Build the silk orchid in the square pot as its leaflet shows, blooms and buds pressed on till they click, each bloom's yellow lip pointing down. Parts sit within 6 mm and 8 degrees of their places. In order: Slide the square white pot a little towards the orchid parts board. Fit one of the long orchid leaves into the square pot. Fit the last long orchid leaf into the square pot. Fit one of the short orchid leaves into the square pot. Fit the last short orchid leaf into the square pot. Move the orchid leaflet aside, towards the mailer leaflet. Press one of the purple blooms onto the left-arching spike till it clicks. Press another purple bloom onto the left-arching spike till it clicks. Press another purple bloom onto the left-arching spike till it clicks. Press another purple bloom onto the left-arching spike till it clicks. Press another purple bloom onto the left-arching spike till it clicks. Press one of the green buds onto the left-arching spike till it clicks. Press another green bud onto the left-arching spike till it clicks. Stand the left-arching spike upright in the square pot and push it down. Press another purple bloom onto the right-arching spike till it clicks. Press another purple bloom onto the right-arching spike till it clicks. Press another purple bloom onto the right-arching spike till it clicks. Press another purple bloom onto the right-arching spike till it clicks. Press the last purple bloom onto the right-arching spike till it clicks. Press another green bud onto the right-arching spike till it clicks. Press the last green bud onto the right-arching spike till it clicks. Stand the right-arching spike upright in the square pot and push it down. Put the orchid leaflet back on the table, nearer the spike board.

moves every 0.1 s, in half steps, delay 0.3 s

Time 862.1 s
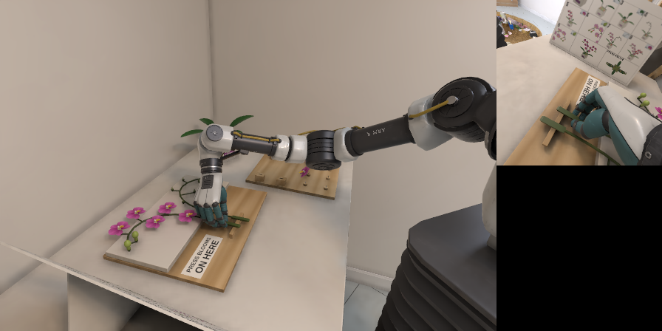C528 R488627403527596493476500403004t516536624i522556626m504553625r487551622l473552610e557581424

R504460498
R503462500
R501464498
R503470500
R503478500
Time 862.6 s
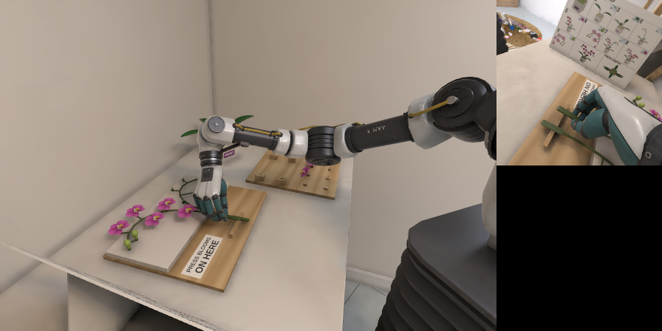C528 R488620403527596493476500403004t516536624i522557626m504553625r487551622l473552610e557578426

R504486498
hold
Rt499515495r501497498
hold
hold
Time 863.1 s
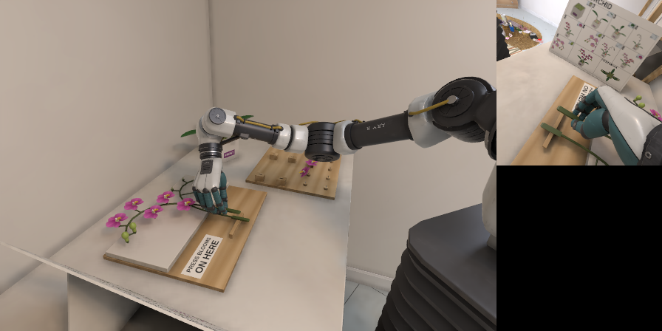C528 R488615403527596493476500403004t516536624i522557626m504553625r487551622l473551610e557576428

R500468500500502503500
R494438498502502507500
R478408499507504518500
R464398495511506526500
R451404499515508534500
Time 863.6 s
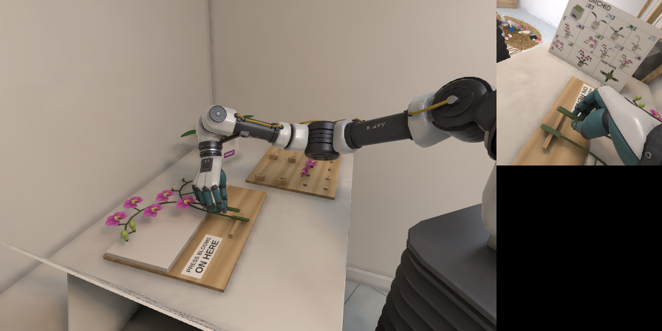C528 R487610403525597494475500403004t516536624i522557626m504553625r488551622l473551610e557574429

R445418497517508538500m501497498r500498499l500499499
R444434498517508538500
R444446495516508539500
R442456497517508540500
R444462495517508540500
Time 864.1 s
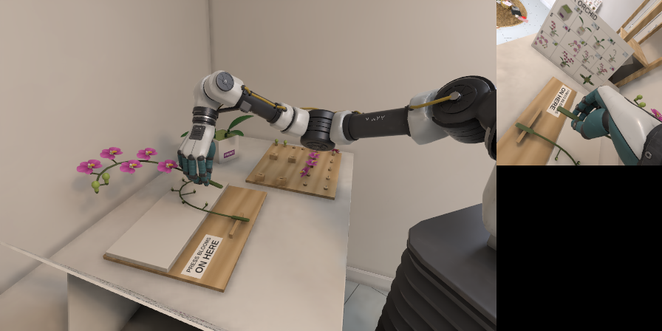C528 R474590403499600505468504405004t516536624i522556626m504553624r488551622l473551609e553568429

R444466495519508539500
R442468497519508539500
R441474496519510539500
R442476497517510540500
R444480495517508540500
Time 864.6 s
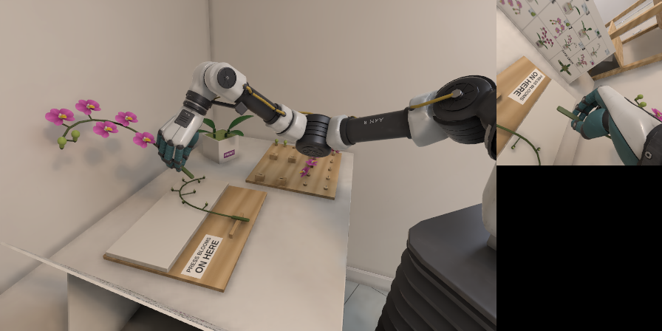C528 R456581404466591522459507409004t516536624i522556626m504553624r487551622l473551609e549572423

R442484497519508539500
R442488497519508539500m500497499l501500500
R441490496517508540500
R441492496519508542500
R442496497519510539500
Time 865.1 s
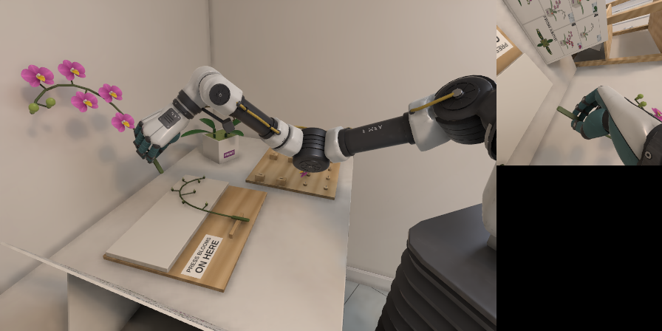C528 R442577404443574536451505413004t516536624i522556626m504553624r487551622l473551609e546579414

R447498498517508535500
R455502497514506531500
R467506498512504524500
R478510499507504518500
R488506499i499491497r501497499l500501500
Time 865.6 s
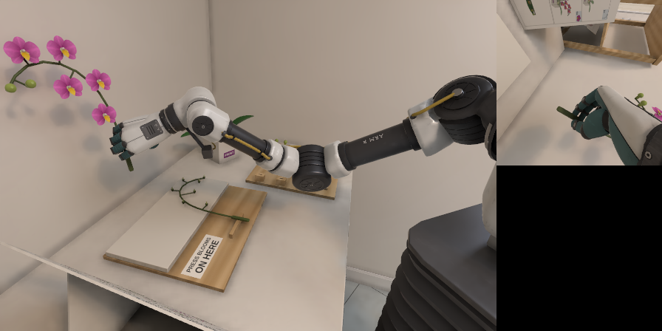C528 R427575404427548549445501417004t515536624i522556626m504553625r487551622l473551609e545585403

hold
R502494497502500501500
hold
R504496498
B499499500
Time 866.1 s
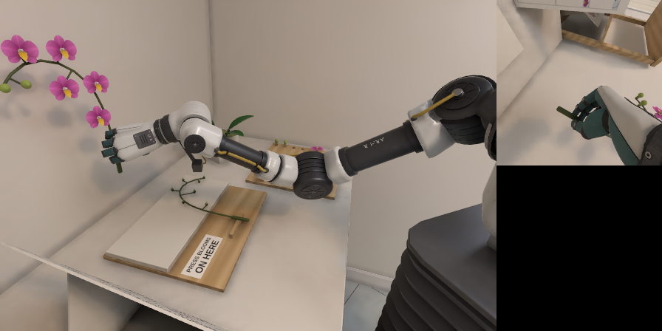C528 R423577404425541552443500418004t515536624i522557626m504553625r488551622l473552609e545587400

B497496499
B494492497
B491487495
B488482494
B485478493
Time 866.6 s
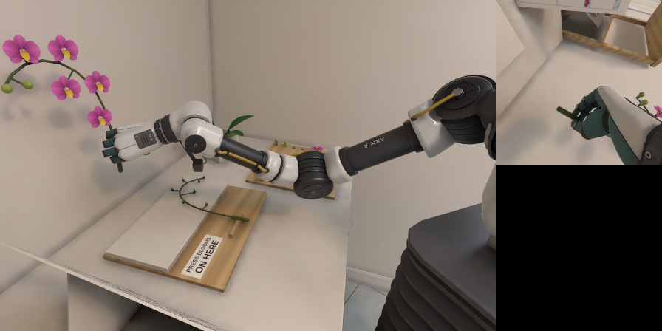C528 R424577406425541552443500418004t515536624i522557626m504553625r488551622l473553609e545587402

B482475491
B480472490
B478468489
B476465488
B474463487
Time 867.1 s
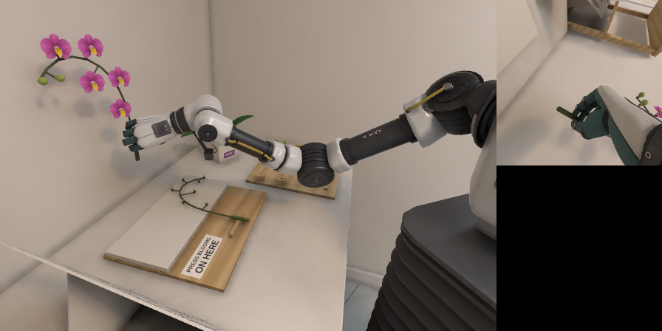C528 R430577427427541554440500420004t515536624i522557626m504553625r488551622l473553609e551587418

B473462487
B472461487
B471460486
Rt501514495r500497498l499501500 B471459486
B472460486
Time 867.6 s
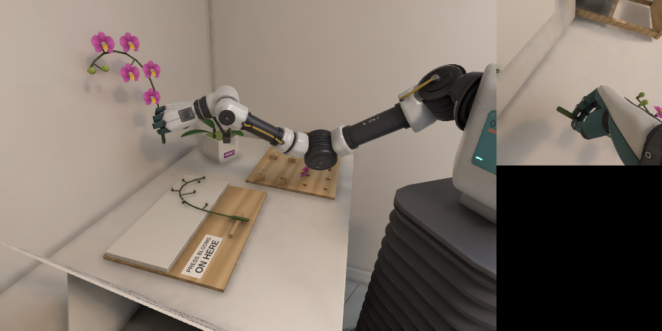C528 R441577458429541558437500422004t515536624i522557626m504553625r488551622l473553609e561587445

B473462487
B473462487
Rt500514495i499490496m500496498r500499500 B475464488
B477467488
B479471489
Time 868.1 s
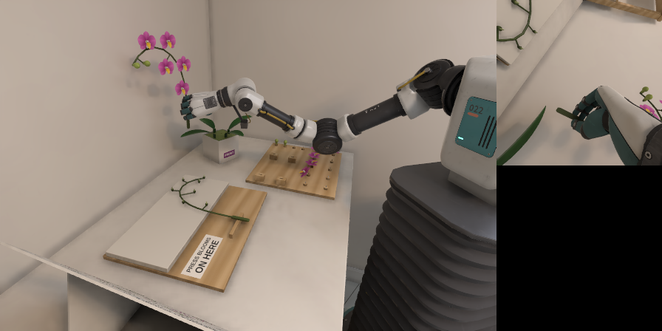C528 R455577495433541561433500426003t515537624i522557626m504553625r488549620l472554609e573587472

B480473491
B483476492
B487480493
B490485495
Rt502513496m500497498l501499500 B492490497
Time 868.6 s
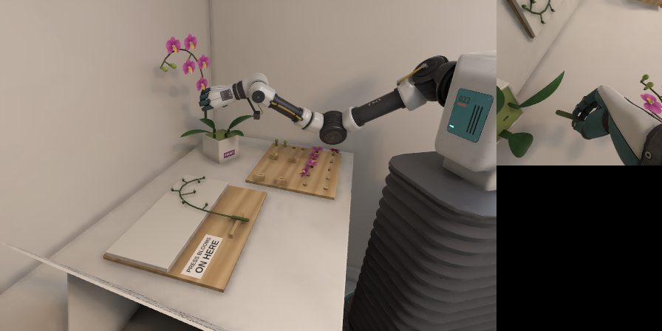C528 R465577517434541564430500428002t515537624i522557626m504553624r488549621l472554609e584587492

B495494498
hold
hold
hold
hold
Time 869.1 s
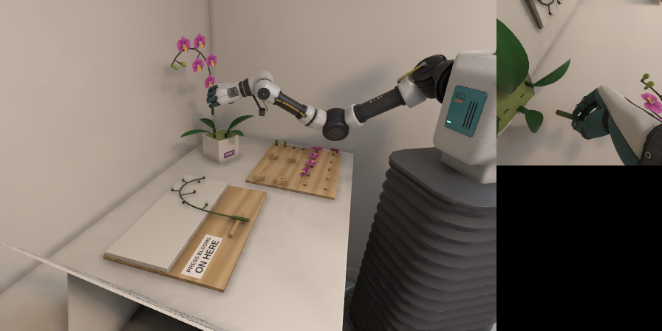C528 R469577524435541564429500429003t515537624i522556626m504553624r488549621l473554609e587587498

hold
hold
hold
hold
R504520496
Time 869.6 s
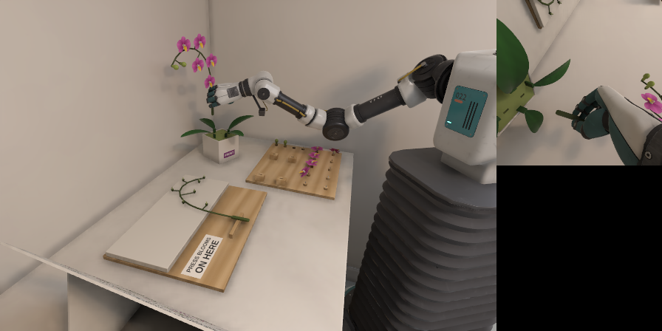C528 R469577524435541564429500429003t515537624i522556626m504553624r488549621l473554609e587587499

R505546494
R508568493
R505566494
R504556497
R504540497
R504520497t503514496l500498499
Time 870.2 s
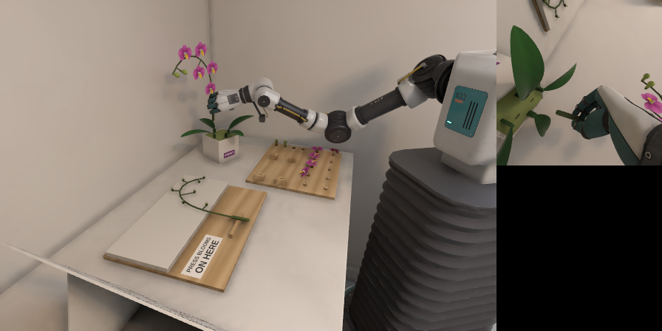C528 R469587524435541564430500429003t515537624i522556626m504553624r488549621l473554609e591591498

R504506497
hold
hold
R502498496494508499500
R503500495488516496500
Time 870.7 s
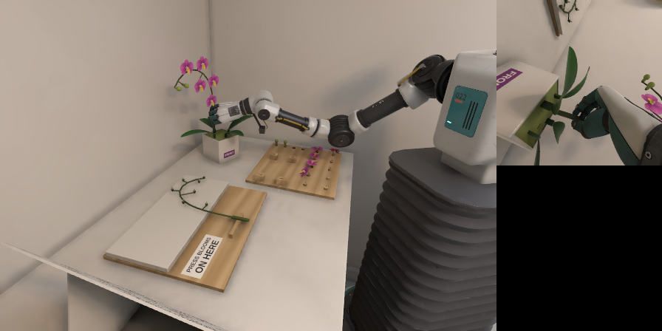C528 R470594523435541564429500429002t515537624i522557626m504553624r488549621l473553609e592593497

R503500495487516496500
R504498497488512496500
hold
hold
hold
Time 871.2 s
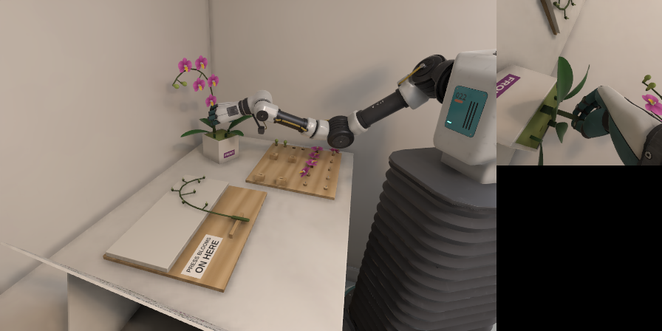C528 R470595523442547566424497435002t515537624i522557626m504553624r488549621l473553609e590593494

hold
R502502496501502498500
R500508496
R500510496501502498500
R501508498
R503510499
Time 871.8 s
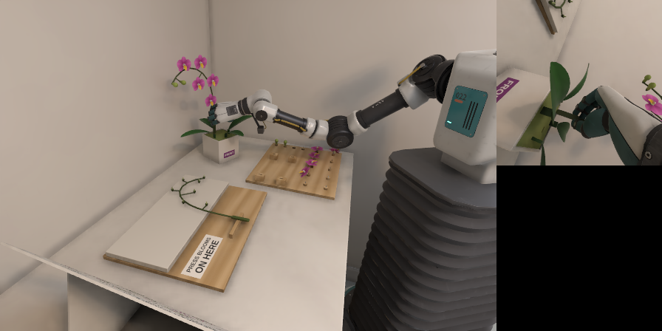C528 R470596523444549567422497437002t515537624i522557626m504553624r488549621l473553609e590593493

R503510499
R503510499
hold
hold
R503498499
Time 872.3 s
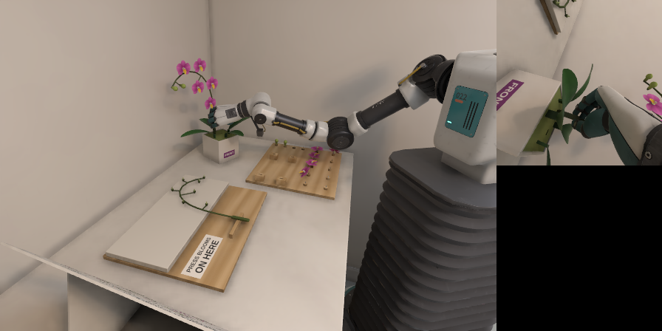C528 R470598523444548568422497438002t515537624i522557626m504553624r488549621l472553609e590594492

R503488499
R503482499
R503480499t504514495m501498499l501500500
hold
hold
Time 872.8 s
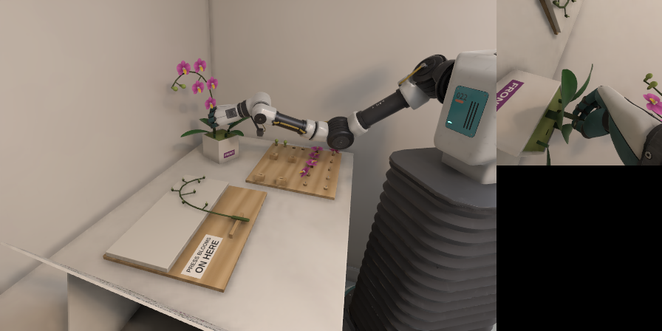C528 R470598523445549567422497438002t515537624i522557626m504552624r488549621l473553609e589593492

hold
R503494499
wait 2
R504500500
R504504502500498500500
R504508502
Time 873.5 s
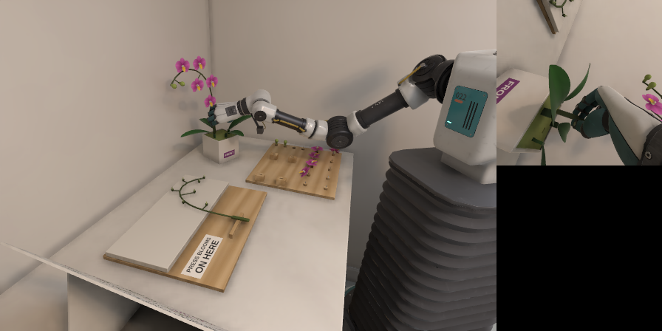C528 R470596523445549567422497438002t516537624i522557626m505553624r488549621l474553609e589593493

R504508500
R504510497
R504510497
hold
hold
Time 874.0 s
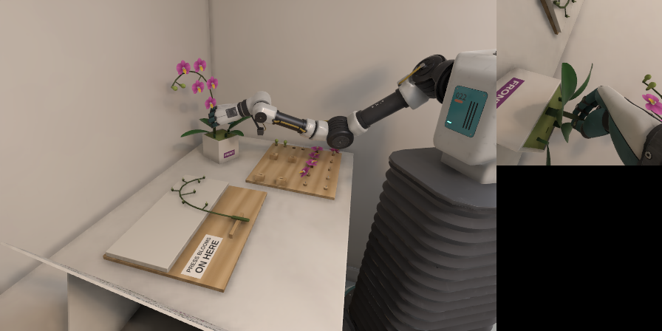C528 R470598524444549567422497437002t516537624i522557626m505553624r488549621l474553609e590594493

hold
R504502497
R504508497
R504510497
R502506496501500498500
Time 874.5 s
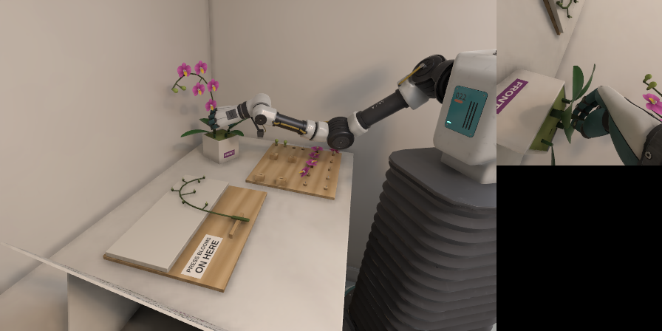C528 R470600524444549567422497437002t516538624i522557626m505553624r488549621l474553609e590594493

R500502496502500496500
R499498493503500495500
hold
hold
Rt503513495i499489496l499500500
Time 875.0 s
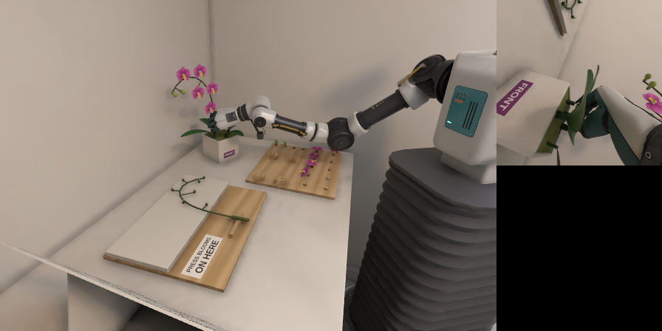C528 R470602523445549568422500437003t516538624i522557626m505553624r488549621l474553609e590594492

hold
hold
Rt501507498i499494498m500499499
Rt500500501i500501500m500500501l501500500
Rt500498500i500502500m500502500r500502500l500502500
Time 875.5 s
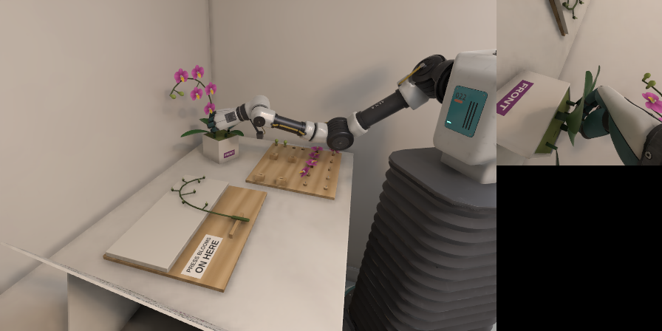C528 R469602523445549568422501437003t516537624i522557626m505553624r488549621l473553609e589594492

Rt501496500i500504500m500504500r500505500l501503500
Rt501495499i500505499m500507499r500508500l499509500
Rt500496500m500507500r500509500l499509500
Rt499498500i500505500r500509501
Rt499500500l499507500
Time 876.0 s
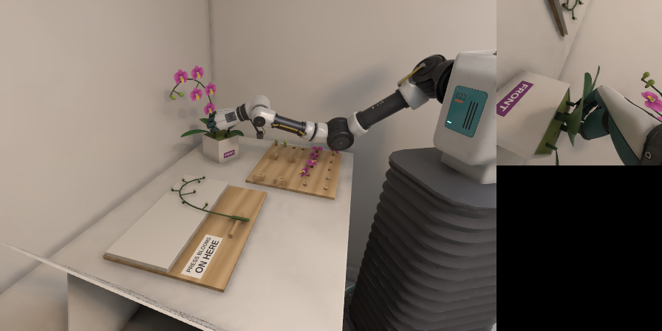C528 R470602523445549568422500437011t516533624i521560625m505558624r488554621l474557609e590594492

R504494491
R513486482i500504501l499504500
R524476470502496501500
R536466464502492501500
R537462471500482500500i500498500l499500500
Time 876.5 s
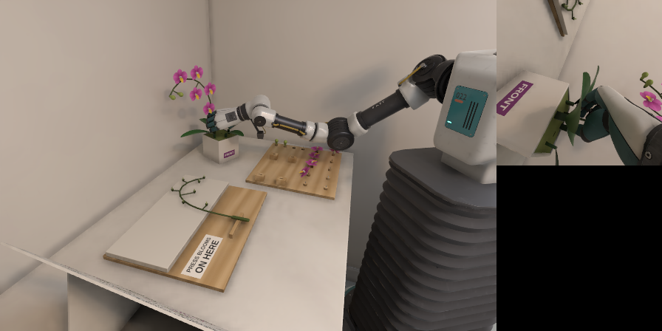C528 R470602522445549568422500437016t515531624i521563625m505562625r488562621l473568609e590595492

R533466487500472500500i500497500l499498500
R525476504501464498500l500497500
R518482513499462497500l501497500
R514484516498460499500
R513484518498460499500
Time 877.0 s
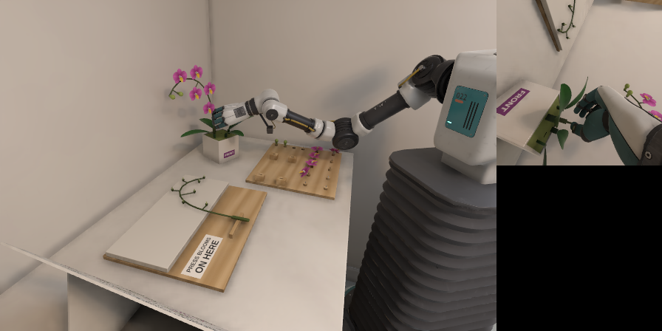C528 R477595516434549557435501424016t515531624i521563625m505563625r488562622l472567609e598595502

R513486518500462500500
R512484517500466500500
R509488513498474499500
R507488508498480499500
R506492505498488499500
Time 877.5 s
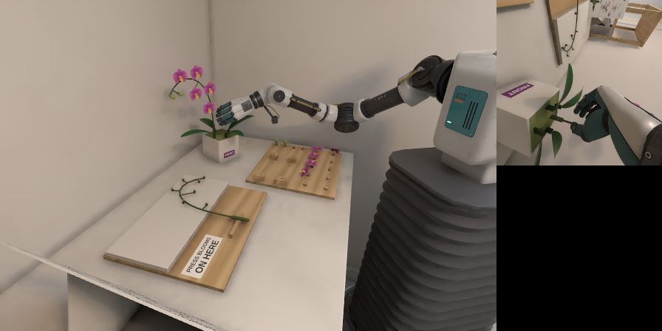C528 R479592520420549534461501408016t515531624i521562625m505563625r488562622l473565609e603584518

R505494503500494500500
R503496499
hold
hold
Rr499494501l499495501
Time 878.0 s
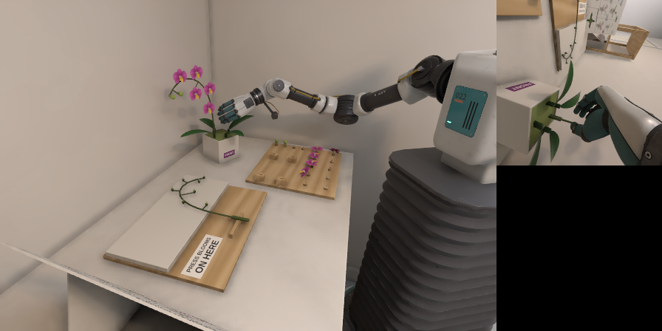C528 R480591521417550526470500404016t515531624i521562625m505563625r488562622l473565609e603580521

Rr500489496l501490498
Rr501489496l502490498
Rr502489495l503491497
Rr501490494l504491496
Rr501490494l503492496
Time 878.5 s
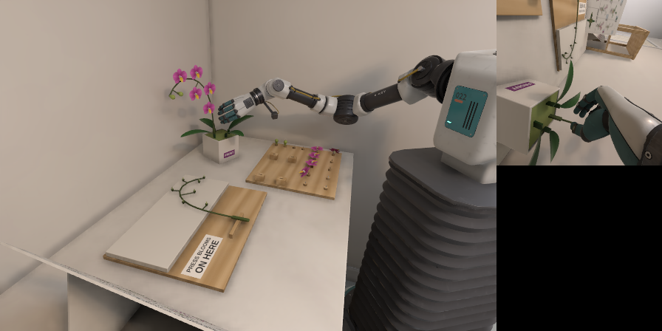C528 R480591521417550526470500404016t515531624i521562625m505563625r488553619l474556608e603580521

Rr501491493l503492496
Rr502491493l503492495
Rr501492493l503492495
Rr501492492l503493494
Rr501493492l503493494
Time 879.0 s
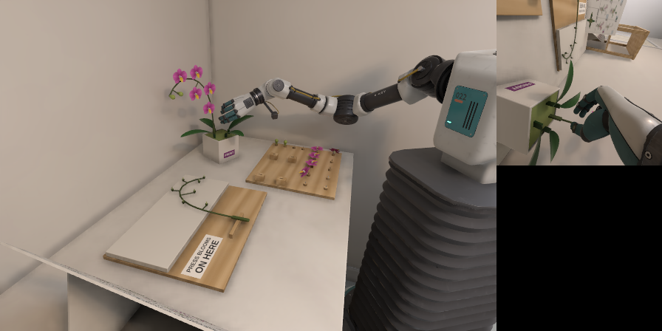C528 R480591521417550526470500404016t515532624i521562625m505563625r490537609l479543602e603580521

Rr501493492l503493494
Rr501494491l504494493
R498498499r501495492l504495493
R487504503r500497494
R475512505r500498495l503498495
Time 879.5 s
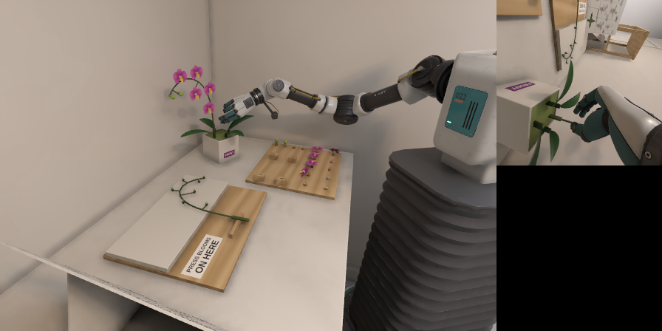C528 R480591521417550526470500404016t515532624i521562625m505563625r492526596l481531592e603580521

R468516506r500499496l503499496
R469514505r500500496l503499496
R473512504r500501497l503500496
R480508504r500501497l503500496
R487506503r499501497l503500496
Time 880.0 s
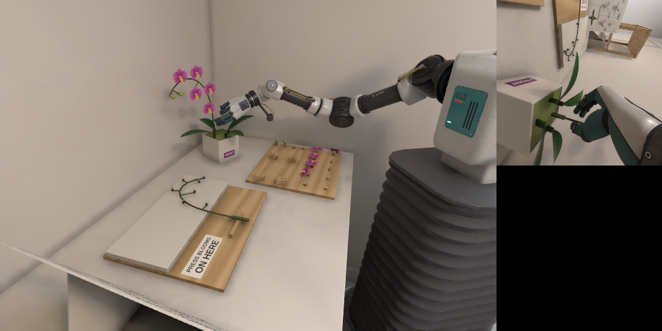C528 R474595522417550526470500404016t515531624i521562625m505563625r493522588l482527585e596581515

R493502501r499501497l503500496
Rr499501497l503500496
Rr499501497l503500496
Rr499501497l503500496
Rr499501497l503500496
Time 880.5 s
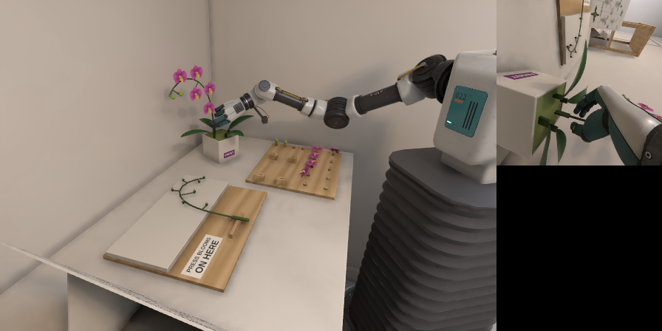C528 R470597523417550526470500404016t515531624i521562625m505563625r492523582l482527580e591580511

Rt501507500i500495500m499496500r500501497l503500496
Rt501508500r500501497l503500496
Ri500495500r499502497l502501496
Rt500503500i500496500l502501497
Ri500497500r499502498l502501497
Rr499502497l502501496
Ri500496499
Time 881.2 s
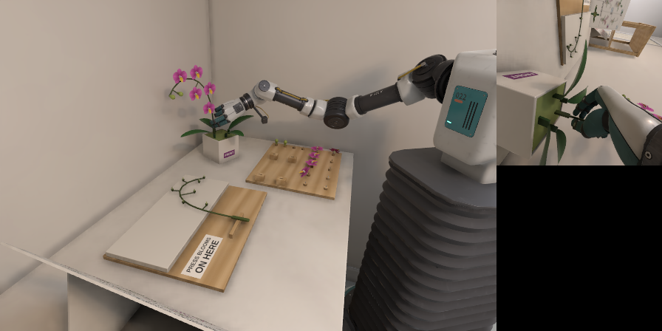C528 R470597523417550526470500404004t516539624i521557626m504559625r492525574l482527573e591580511

Rt499502500i500495499r499502497l502501496
Ri499495498r499502497l502501497
Rt499503499l502501497
Rt499504498i499499499r499502497l502501497
Rt499505498i500501500l501501497
